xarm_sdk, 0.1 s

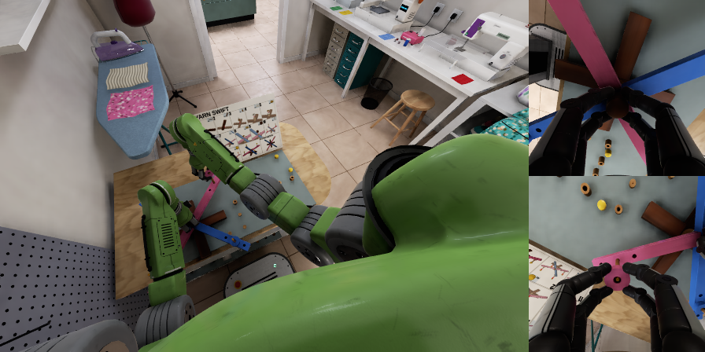R 552 21 177, 1 0 -100, -53 85 -1, 14, tips 19 -14 146, 18 16 146, -18 16 146, -18 -14 146. L 407 160 104, 0 -1 -100, 95 32 0, 7, tips 19 12 147, 18 -11 146, -18 -10 145, -18 10 147. Base. Camera 95 -28 814, 47 -21 -86, -42 -91 0
right.set_servo_cartesian([552.5, 21.1, 176.8, -179.7, 0.5, -147.8])
right.set_gripper_position(97)
right.move_thumb(18.8, -14.5, 145.8)
right.move_index(18.4, 15.9, 146.1)
right.move_middle(-18.4, 15.6, 145.5)
right.move_ring(-18.4, -13.6, 146.5)
left.set_servo_cartesian([406.9, 159.9, 104.0, -179.9, 0.6, 108.8])
left.set_gripper_position(49)
left.move_thumb(18.8, 12.1, 146.5)
left.move_index(18.4, -11.2, 146.2)
left.move_middle(-18.4, -10.0, 145.3)
left.move_ring(-18.4, 9.9, 146.6)
base.move(0.0, 0.0, 0.0)

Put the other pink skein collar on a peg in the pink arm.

right.set_servo_cartesian([552.0, 21.1, 171.4, -179.7, 0.5, -147.8])
right.set_gripper_position(3)
right.move_thumb(18.1, -4.9, 142.6)
right.move_index(20.4, -0.1, 140.1)
right.move_middle(-16.4, 2.6, 140.5)
right.move_ring(-16.4, 2.3, 139.5)
left.set_servo_cartesian([406.6, 160.1, 104.0, -179.8, 0.5, 108.9])
left.set_gripper_position(0)
left.move_thumb(18.4, 9.3, 145.5)
left.move_index(20.4, -6.0, 144.1)
left.move_middle(-16.4, -6.9, 144.3)
left.move_ring(-16.4, 6.8, 145.2)
base.move(0.0, -0.1, 0.0)
